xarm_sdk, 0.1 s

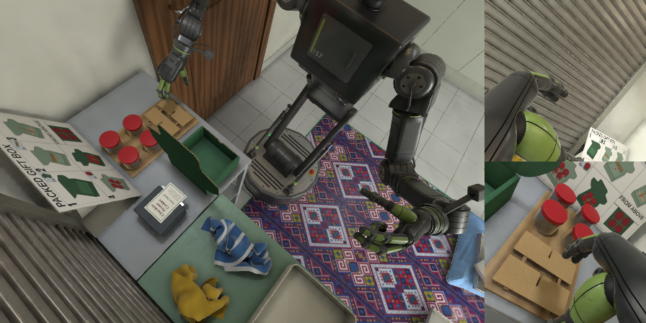R 437 -382 127, 4 0 -100, 100 9 4, 91, tips 15 -7 124, 24 97 126, 6 101 125, -10 40 66, -22 39 60. L 451 306 406, 36 -93 -6, -89 -33 -31, 91, tips 15 7 124, 24 -97 126, 6 -101 125, -10 -40 66, -22 -39 60. Base. Camera 732 170 872, -34 -22 -91, -71 69 10
right.set_servo_cartesian([437.5, -382.3, 127.1, 177.6, 0.0, 95.0])
right.set_gripper_position(807)
right.move_thumb(15.2, -7.1, 124.1)
right.move_index(23.8, 97.3, 125.7)
right.move_middle(5.9, 100.7, 125.4)
right.move_ring(-9.7, 39.7, 66.4)
right.move_little(-21.6, 39.1, 59.9)
left.set_servo_cartesian([451.4, 306.5, 405.8, -101.4, -71.8, -148.0])
left.set_gripper_position(806)
left.move_thumb(15.2, 7.1, 124.1)
left.move_index(23.8, -97.3, 125.7)
left.move_middle(5.9, -100.5, 125.4)
left.move_ring(-9.7, -39.8, 65.9)
left.move_little(-21.6, -39.4, 60.0)
base.move(0.0, 0.0, 0.0)

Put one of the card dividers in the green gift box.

right.set_servo_cartesian([449.3, -382.2, 92.7, 177.6, 0.0, 95.0])
right.set_gripper_position(637)
right.move_thumb(15.2, 5.2, 124.4)
right.move_index(23.8, 86.9, 125.4)
right.move_middle(5.9, 89.0, 125.4)
right.move_ring(-9.8, 39.7, 65.7)
right.move_little(-21.0, 38.9, 60.0)
left.set_servo_cartesian([455.8, 275.2, 394.3, -122.4, -69.4, -129.8])
left.set_gripper_position(635)
left.move_thumb(15.2, -5.2, 124.4)
left.move_index(23.8, -85.9, 125.4)
left.move_middle(5.9, -88.9, 125.4)
left.move_ring(-9.8, -39.8, 65.7)
left.move_little(-21.5, -39.4, 60.0)
